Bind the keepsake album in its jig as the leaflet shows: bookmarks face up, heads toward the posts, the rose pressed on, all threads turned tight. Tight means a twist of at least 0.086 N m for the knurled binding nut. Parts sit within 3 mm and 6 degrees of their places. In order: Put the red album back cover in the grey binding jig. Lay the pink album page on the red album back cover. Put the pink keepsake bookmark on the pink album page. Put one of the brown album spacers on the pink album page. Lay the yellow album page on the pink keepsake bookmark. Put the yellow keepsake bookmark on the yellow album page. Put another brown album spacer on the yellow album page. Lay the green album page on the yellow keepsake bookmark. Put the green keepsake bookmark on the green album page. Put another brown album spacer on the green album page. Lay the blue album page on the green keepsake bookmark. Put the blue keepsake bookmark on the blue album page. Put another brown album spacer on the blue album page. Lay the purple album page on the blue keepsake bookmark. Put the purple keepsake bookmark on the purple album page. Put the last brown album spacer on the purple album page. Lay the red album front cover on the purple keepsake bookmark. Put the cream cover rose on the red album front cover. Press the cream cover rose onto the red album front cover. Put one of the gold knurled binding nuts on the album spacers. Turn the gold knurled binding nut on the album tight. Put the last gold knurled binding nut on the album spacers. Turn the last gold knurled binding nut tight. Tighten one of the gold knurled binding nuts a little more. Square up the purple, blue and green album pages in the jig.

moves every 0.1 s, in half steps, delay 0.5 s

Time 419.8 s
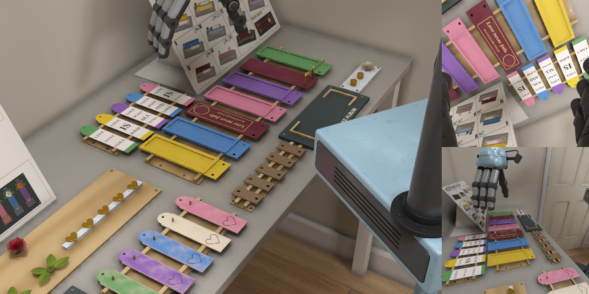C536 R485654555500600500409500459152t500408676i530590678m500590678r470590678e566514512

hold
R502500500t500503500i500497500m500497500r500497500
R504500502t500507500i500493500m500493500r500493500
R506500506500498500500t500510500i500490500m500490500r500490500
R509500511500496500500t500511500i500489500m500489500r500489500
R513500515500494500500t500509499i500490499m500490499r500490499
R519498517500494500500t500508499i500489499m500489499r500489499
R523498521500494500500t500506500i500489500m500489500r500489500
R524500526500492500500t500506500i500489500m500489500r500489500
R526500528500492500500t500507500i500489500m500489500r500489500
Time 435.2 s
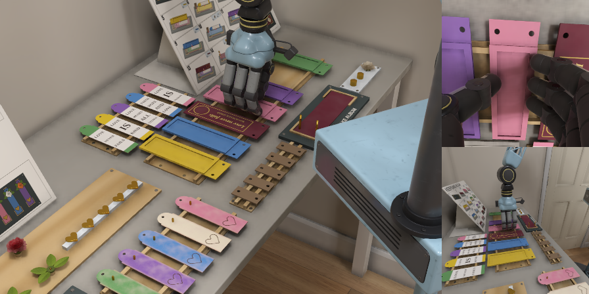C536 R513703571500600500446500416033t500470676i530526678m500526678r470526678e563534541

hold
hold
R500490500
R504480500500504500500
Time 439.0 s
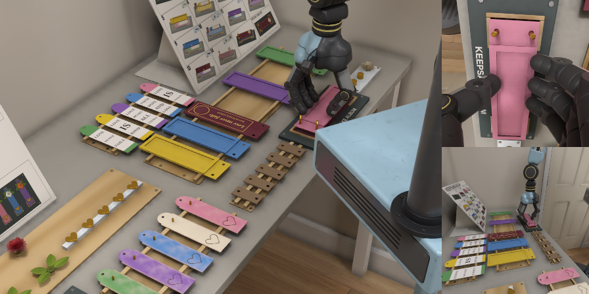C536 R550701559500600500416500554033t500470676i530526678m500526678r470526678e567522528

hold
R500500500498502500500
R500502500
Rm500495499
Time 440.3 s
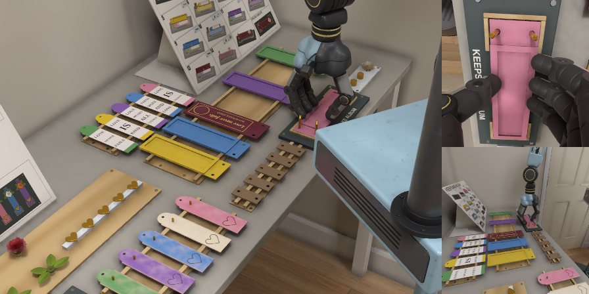C536 R550703559500600499416500555036t500469676i530529678m500529678r470529678e567523529

R480476505500486502500
R457474511500476500500t500502500i500498500m500499500r500498500
R429480518500462500500t500505500i500494500m500495500r500495500
R406490522500448500500m500492500
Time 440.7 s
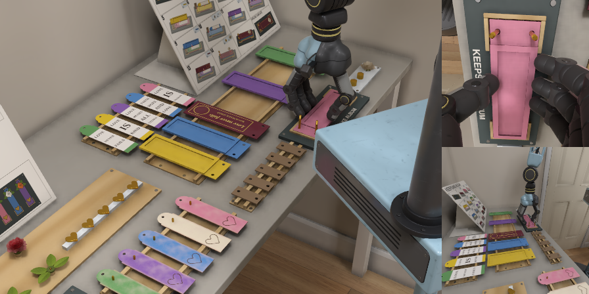C536 R550702559500600499416501555040t500468676i530531678m500531678r470531678e567523528

R388498529500436500500t500505500i500494500m500495500r500495500
R374500532500428500500t500505500i500494500m500495500r500495500e455530521
R364500534500422502500t500505500m500496500r500495500
R358500535502418502500t500501500i500499500m500499500r500499500
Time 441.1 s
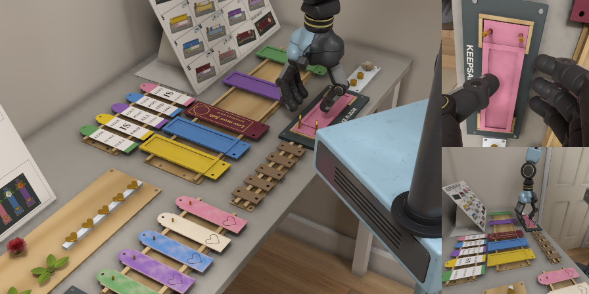C536 R544698561500600499410500544039t500468676i530530678m500531678r470530678e568521526

R359500537502420502500t500505499i500497499m500498500r500498500
R364500534500422502500t500501500i500499500m500501500r500499500
R376500532500428502500t500504499i500497499m500498499r500498499
R388502529500436504500t500500501i500500501m500499500r500499500
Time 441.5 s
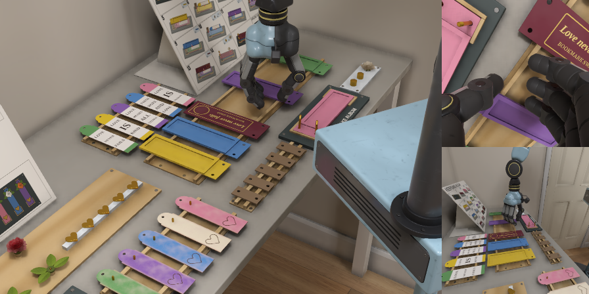C536 R519697567501600499400501497027t500474676i530523678m500524678r470524678e560525528

R406506522500448504500t500502500i500499500r500499500
R431508518502460502500t500504499i500498500m500498500r500498500
R459508509502476502500t500499500i500500499m500499500r500499500
R482506503502490502500t500499500i500501500
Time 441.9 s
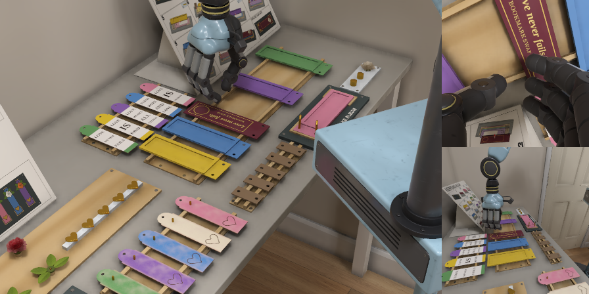C536 R490697574501600499419500442022t500477675i530520678m500522678r470522678e552535537

R496504502
hold
R500500500500500500500
hold
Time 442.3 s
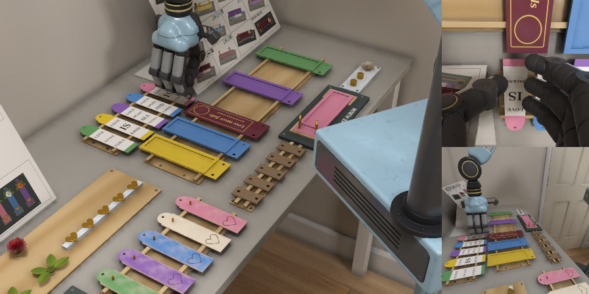C536 R471698579500600500445500417018t500479675i530519678m500520678r470520678e545547545

hold
R502506500
R500512500
R500518500
R500520500
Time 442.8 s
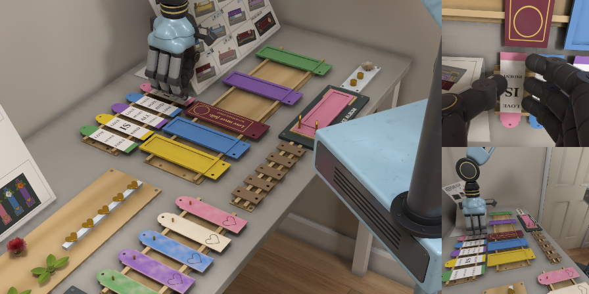C536 R471699579500600500446500416019t500478675i530520678m500520678r470520678e545547545

R500518500
R500514500
R500508500
hold
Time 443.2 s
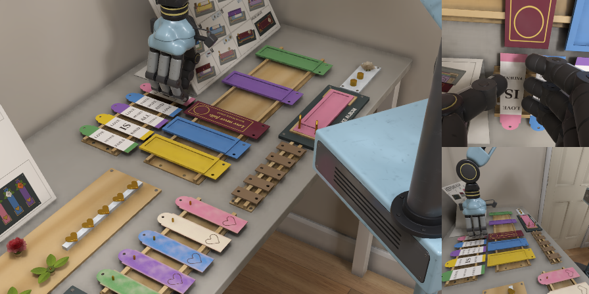C536 R471700579500600500446500416019t500478675i530520678m500520678r470520678e544548545

Rt500499501
Rt500502500i500496500m500497500r500497500
Rt500504500i500495500m500496500r500496500
R500502500t500504500r500496500
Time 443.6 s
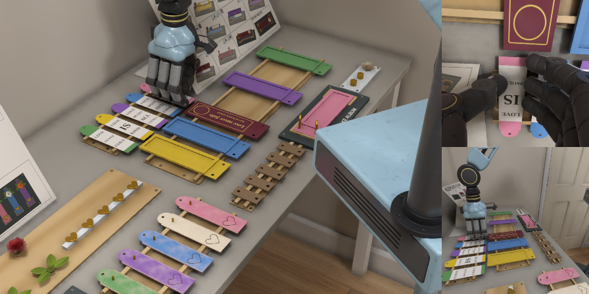C536 R471704579500600500446500416019t500478675i530520678m500520678r470520678e543550546

Rt500501500i500499500m500501500r500499500
Rt500502499i500499499m500501500
hold
Rm500499500
hold
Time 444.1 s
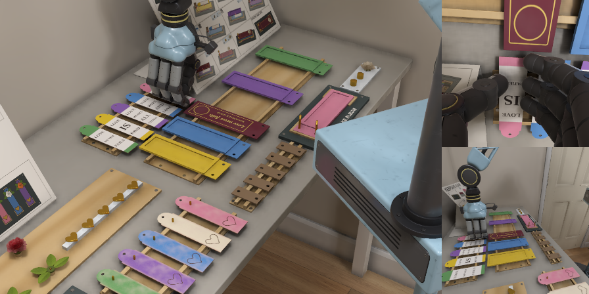C536 R471704579500600500446500416014t500480676i530517678m500517678r470517678e543550546

hold
hold
R500498500
R500494500
R500488500
R500486500
R500488500
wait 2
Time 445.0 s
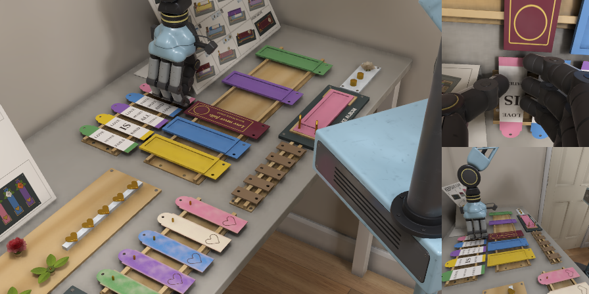C536 R471704579500600500446500416014t500480675i530517678m500518678r470518678e543550546

hold
R502492500
R506484500500498500500
R526478500500488500500
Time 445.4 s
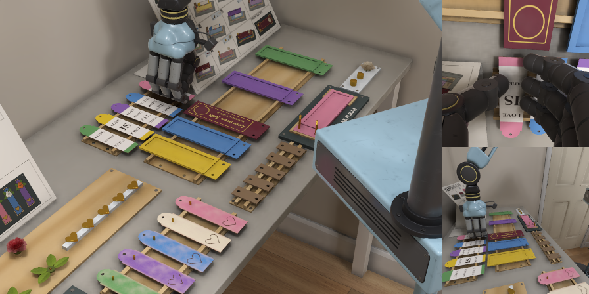C536 R471701579500600500446500416014t500480675i530517678m500518678r470518678e544549545

R552478499500476500500
R582484497498460500500
R605492495498448500500
R625500494498440500500
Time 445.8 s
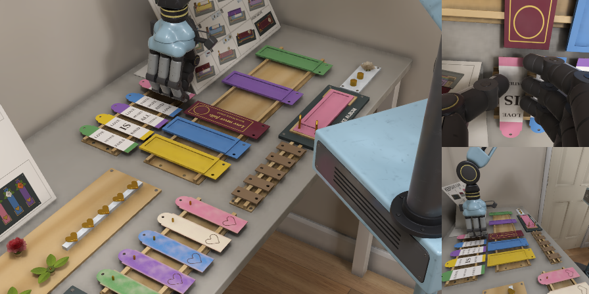C536 R471700579500600500446500416014t500480675i530517678m500518678r470518678e544548545

R635500494500436500500
R637498495500434500500
R631498494498436500500
R627500494498438500500
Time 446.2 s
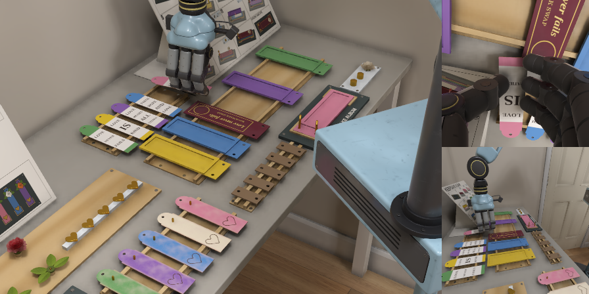C536 R484697579500600500466500406014t500480675i530517678m500518678r470518678e553543546

R625500494498440500500
R623500494500440500500
R619500495500442500500
R617502495498442500500
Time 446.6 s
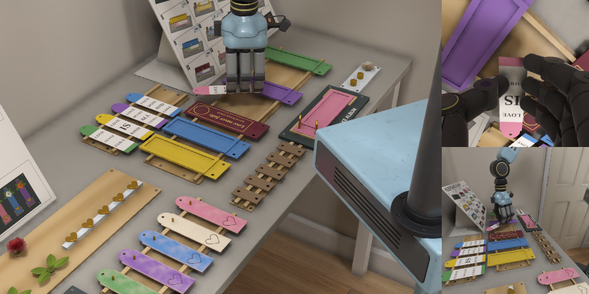C536 R512696577500600500512500401014t500480675i530517678m500518678r470518678e573536548

R609506495498448498500
R592514496500456500500
R564516496500468500500
R536516498500482500500
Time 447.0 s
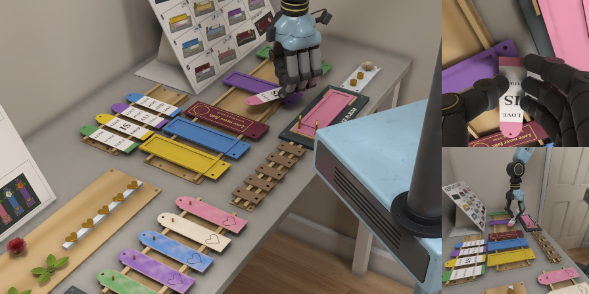C536 R538696576499600500554501416014t500480675i530517678m500518678r470518678e595533547

R516510501500492498500e514510507
Re506506506
R500500500
hold
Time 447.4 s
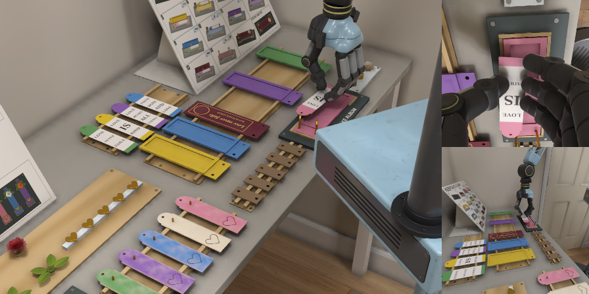C536 R559698575499600500580500440014t500480675i530517678m500518678r470518678e613532545

hold
R502504500
R502508502e513512509
R500512502e519518513
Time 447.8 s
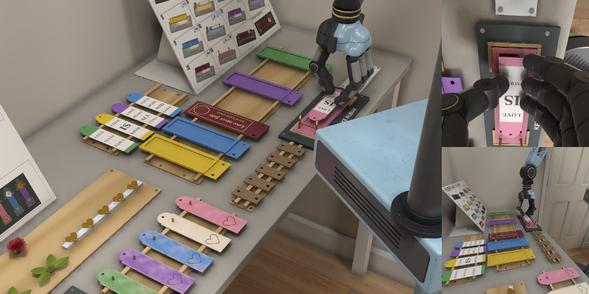C536 R562700575500600500583500445014t500480675i530517678m500518678r470518678e618534546

R502510502e517516511
Rt500501500i500499500m500501500e510506505
Rt500499500i500502500m500502500r500502500
Rt500497500i500503500m500503500r500503500
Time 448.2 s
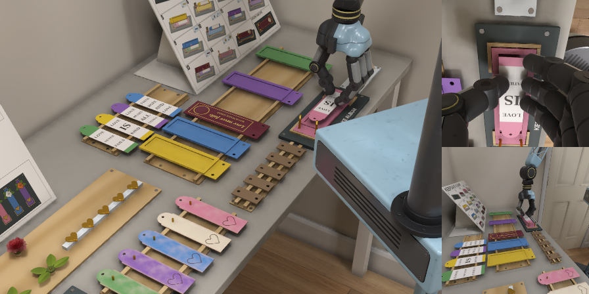C536 R562701575500600500583500444014t500480675i530517678m500518678r470518678e618535547

hold
hold
Ri500501500
hold
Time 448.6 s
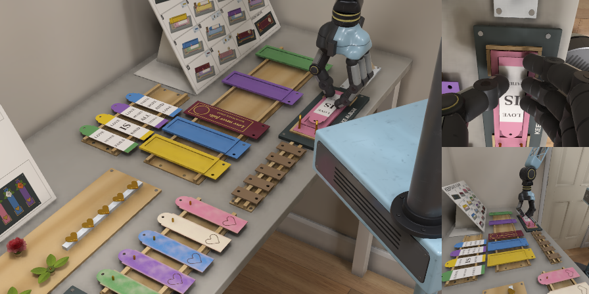C536 R563702576500600500583500444015t500480675i530517678m500518678r470518678e621537549

hold
R500496500i500498500m500499500r500498500
Rt500504500i500495500m500496500r500495500
hold
Ri500495500m500496500r500495500
Rt500504501m500496500
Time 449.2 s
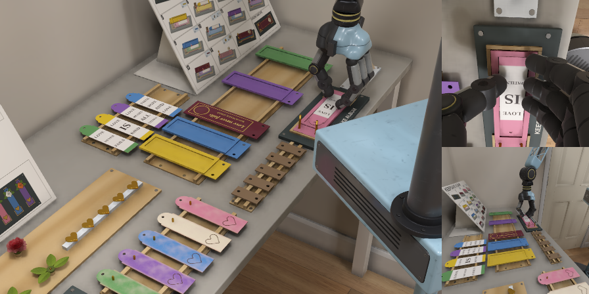C536 R563702576500600500583500444020t500477675i530520678m500520678r470521678e621537549

Rt500504501
Rt500501500m500499500
Rt500502499i500498500m500499500r500498500
Rt500501500i500499500r500499500
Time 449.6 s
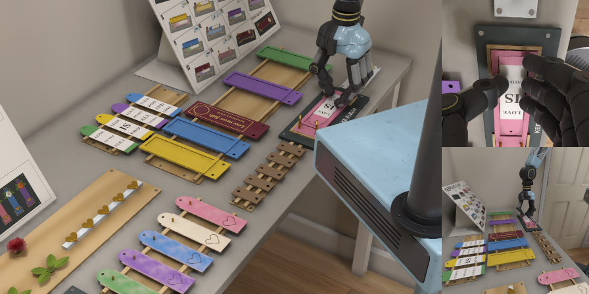C536 R563702576500600500583500444014t500480675i530516678m500517678r470516678e621536548

R500502500
R500504500i500501500
hold
hold
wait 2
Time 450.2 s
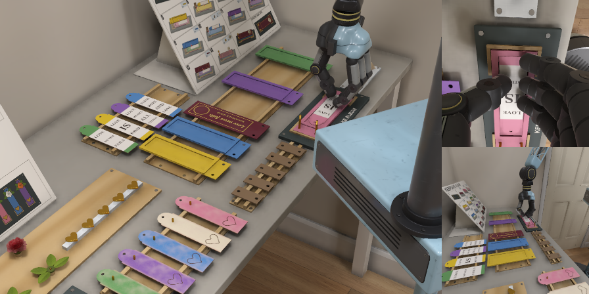C536 R563702576500600500583500444008t500483675i530513678m500514678r470513678e621536548

R500502498
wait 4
R498502498
hold
R498502496
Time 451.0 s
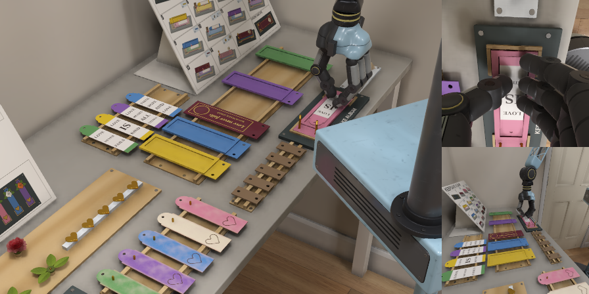C536 R563702576500600500583500444006t500484676i530513678m500514678r470513678e620536548

R498502496
R498502494
hold
R498500496
R498502496
hold
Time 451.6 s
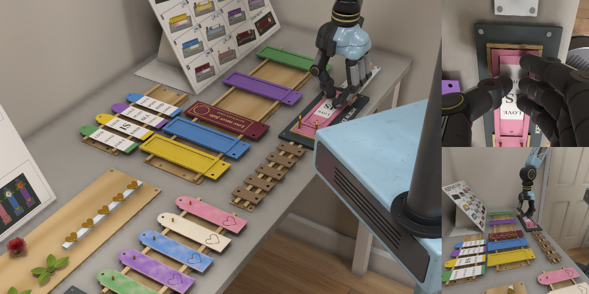C536 R562702575500600500583500444006t500485676i530513678m500514678r470513678e620536548

hold
Rt500499501
hold
hold
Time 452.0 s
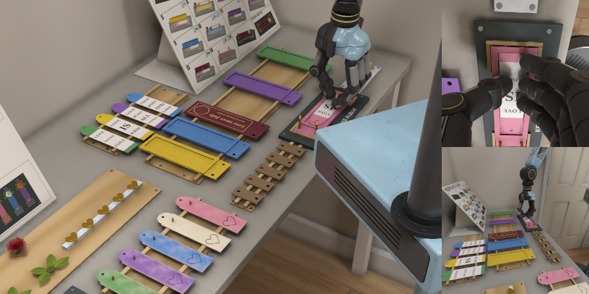C536 R562702574500600500583500444006t500484676i530514678m500514678r470513678e620536548

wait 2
R502498500500500500500
R504494500t500497500i500502500m500501500r500502500
R506496504t500494500i500505500m500505500r500505500
R505500508t500493499i500507500m500507500r500507500
R503504508t500495500
R502504504i500503500m500503500
Rt500499500
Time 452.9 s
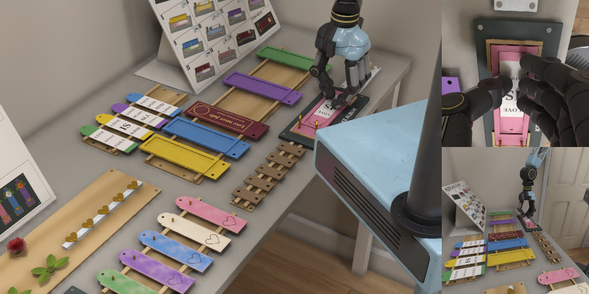C536 R562702574500600500583500444007t500484676i530514678m500514678r470513678e620536548

hold
hold
R500498500
R500496500t500502500i500499500m500499500r500498500
